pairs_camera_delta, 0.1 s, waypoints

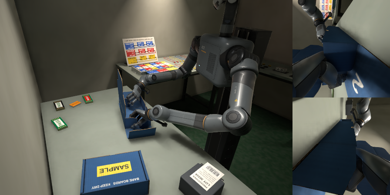R -133 35 1220, -80 60 7, 16 33 -93, 5, tips 16 30 107, 25 59 109, 6 44 66, -13 42 59. L -80 159 1038, -71 67 23, 25 54 -81, 0, tips 17 -34 122, 23 -47 123, 6 -48 124, -13 -50 121. Base. Camera 644, 3 -89 -46

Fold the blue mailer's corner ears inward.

R: position x=-1 y=+1 z=+0 rotation rx=+0.3 ry=+0.5 rz=-0.4 grip=+14 thumb thumb_x=+1 thumb_y=-8 thumb_z=+0 index index_x=+1 index_y=+10 index_z=+0 middle middle_x=+0 middle_y=+0 middle_z=+6 ring ring_x=+0 ring_y=-1 ring_z=+6 | L: position x=+0 y=+6 z=+0 rotation rx=+0.0 ry=-1.1 rz=+0.0 thumb thumb_x=+5 thumb_y=-32 thumb_z=-16 index index_x=-1 index_y=+17 index_z=-10 middle middle_x=+0 middle_y=+13 middle_z=-7 ring ring_x=+1 ring_y=+7 ring_z=-3 | base forward=+0 left=+0 turn_left=+0.0
